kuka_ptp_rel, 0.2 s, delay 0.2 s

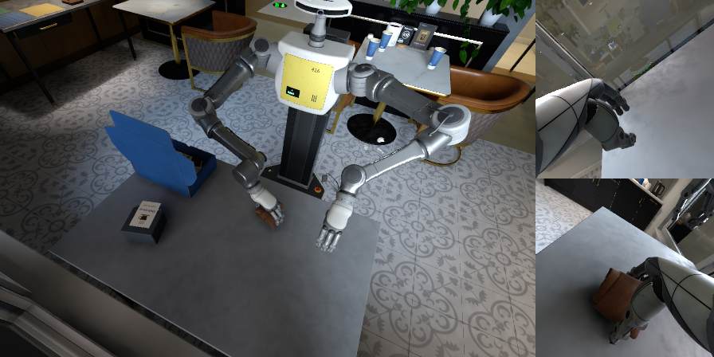R joints 64 30 -76 94 76 -45 -5, 596 73 16, -7 2 -100, 18 98 1, 103, tips 9 -9 133, 25 111 135, 7 110 135, -11 112 131. L joints 80 75 -105 113 22 -43 99, 700 315 163, 21 0 -98, -98 -1 -21, 45, tips 14 -20 134, 25 -81 135, 7 -82 135, -11 -82 131. Torso joints 709. Base. Camera 1178 273 947, -61 -23 -76, -42 90 6

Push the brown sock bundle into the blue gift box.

R: PTP_REL {A1 0.14, A2 0.08, A3 -0.09, A4 0.21, A5 -0.28, A6 -0.19, A7 0.25}
R: GRIP(94.4)
R: SET_thumb({thumb_x 0.5, thumb_y 6.2, thumb_z 0.1})
R: SET_index({index_x 0.1, index_y -4.0, index_z -0.1})
R: SET_middle({middle_x 0.0, middle_y -5.7, middle_z 0.5})
R: SET_ring({ring_x 0.0, ring_y -7.1, ring_z 0.0})
L: GRIP(45.8)
